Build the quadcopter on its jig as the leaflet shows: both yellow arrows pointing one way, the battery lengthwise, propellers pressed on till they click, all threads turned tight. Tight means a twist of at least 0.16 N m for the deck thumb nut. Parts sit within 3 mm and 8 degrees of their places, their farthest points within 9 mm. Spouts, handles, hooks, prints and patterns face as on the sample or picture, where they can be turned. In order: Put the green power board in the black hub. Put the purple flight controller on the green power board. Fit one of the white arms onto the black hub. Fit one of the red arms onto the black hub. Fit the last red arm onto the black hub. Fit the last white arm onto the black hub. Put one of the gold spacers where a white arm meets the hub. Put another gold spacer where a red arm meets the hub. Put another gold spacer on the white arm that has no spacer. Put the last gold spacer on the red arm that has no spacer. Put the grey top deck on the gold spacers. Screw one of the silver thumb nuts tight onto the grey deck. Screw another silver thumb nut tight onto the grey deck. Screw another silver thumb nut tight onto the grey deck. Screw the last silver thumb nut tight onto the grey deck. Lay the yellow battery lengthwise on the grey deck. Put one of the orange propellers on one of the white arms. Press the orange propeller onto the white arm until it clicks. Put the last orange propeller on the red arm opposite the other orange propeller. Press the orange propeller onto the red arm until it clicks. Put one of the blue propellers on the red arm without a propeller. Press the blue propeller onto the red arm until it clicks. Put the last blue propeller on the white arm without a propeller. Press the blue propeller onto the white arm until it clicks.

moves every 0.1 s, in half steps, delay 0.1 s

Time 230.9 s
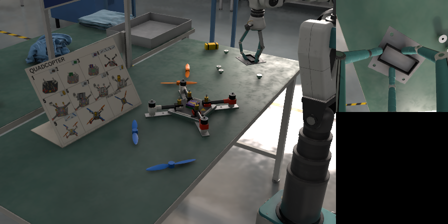C529 R595675692501600500463500593045t500471698i525514699m475515699e687601708

R386498368500470502500e349488510
R384498368500470502500e341486498
R384498368500470502500
R384498366500470502500
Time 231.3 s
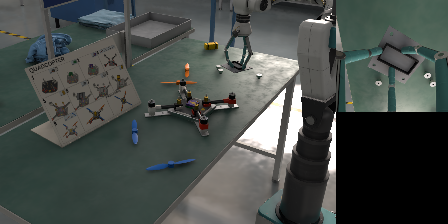C529 R576675670501600500448500585045t500471698i525514699m475515699e660598711

R384498368500472502500
R384498368500472502500i482492495
R386498368498470502500e347498440
R386498368498470502500
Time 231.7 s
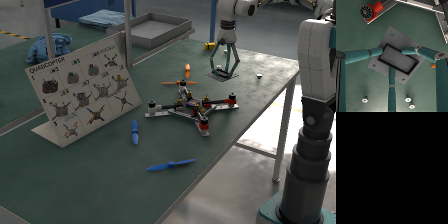C529 R556675649501600501434500575045t500471698i525515699m474515699e632597705

R386496368500470502500
R388496369500470502500t500510498i483491495m518491495
R395498376500472502500
R408498393500476502500
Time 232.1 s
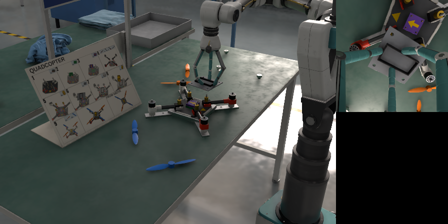C529 R537675628501600500422500563045t500471698i525515699m474515699e607597692

R434498423500484502500e435502438
R461498453500490502500
hold
R495498493
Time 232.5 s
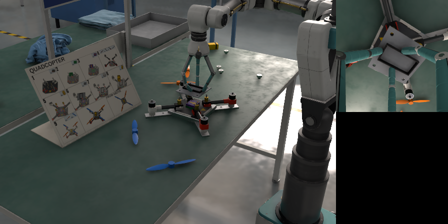C529 R527675615500600500417500555045t500471698i525515699m474515699e593598679

R499498496
Rm519492495
hold
hold
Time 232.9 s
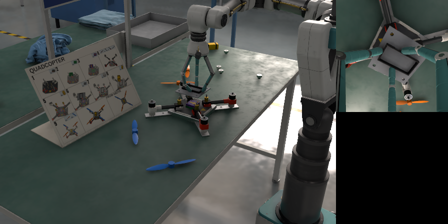C529 R526675615500600500416500555045t500471698i525515699m475515699e593598679

R500498498
hold
R502498498
R502500498
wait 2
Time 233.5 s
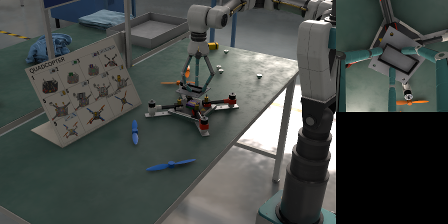C529 R527675615500600500416500555045t500471698i525515699m475515699e593598679

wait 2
R501502496
R501510496
R501520496
R501526496
